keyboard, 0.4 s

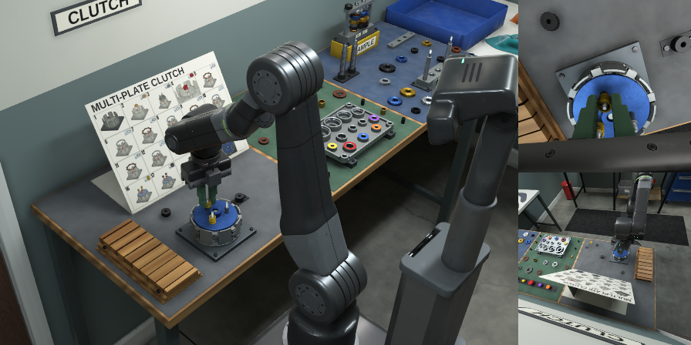R -102 991 1144, 0 100 0, 84 0 54, 16. Base. Camera 1945, 1 62 79, 100 -2 0

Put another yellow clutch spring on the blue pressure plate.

> f7 s1 z15
